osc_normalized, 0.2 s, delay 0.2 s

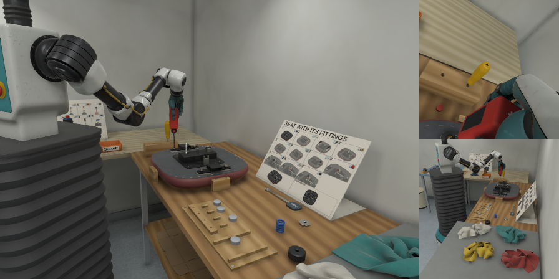R 641 -81 228, -1 1 -100, 80 59 0, 36, tips 14 21 124, 21 71 125, 4 72 125, -13 68 121, -27 68 109. Base. Camera -493 -847 473, 87 42 -26, 44 -90 2

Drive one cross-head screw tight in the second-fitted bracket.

[0.009, 0.001, 0.031, 0.000, -0.001, 0.011, 0.56, 0.012, 0.003, -0.004, 0.000, 0.000, 0.000, 0.000, 0.000, 0.000, 0.000, 0.000, 0.000, 0.000, 0.000, 0.000, 0.000, 0.000, 0.000]
